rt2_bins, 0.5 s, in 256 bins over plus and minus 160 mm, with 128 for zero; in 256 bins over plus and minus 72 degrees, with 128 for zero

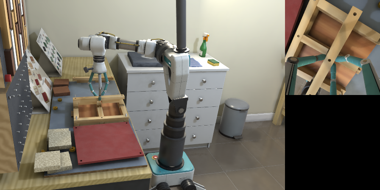R 487 29 110, -1 5 -100, -1 -100 -5, 21, tips 0 -26 199, 11 7 197, -8 7 197. Base. Camera 632 1401 784, -25 -87 -43, -97 24 7

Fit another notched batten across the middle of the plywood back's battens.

0 128 128 124 128 128 128 247 128 128 128 128 128 128 128 128 128 128 128 128
